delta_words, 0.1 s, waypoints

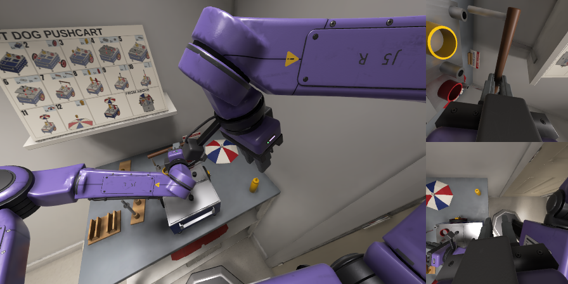R 94 232 192, 40 91 11, 56 -15 -82, 23. L -148 419 414, -25 24 94, -14 -97 21, 15. Base. Head -12 43. Camera 655, 0 68 73, 100 0 0

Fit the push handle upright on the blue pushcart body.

R left 1 tipaway 0 L right 9 away 1 tipaway 1 cw 2 tipleft 2 close 15 B500500500 E498500
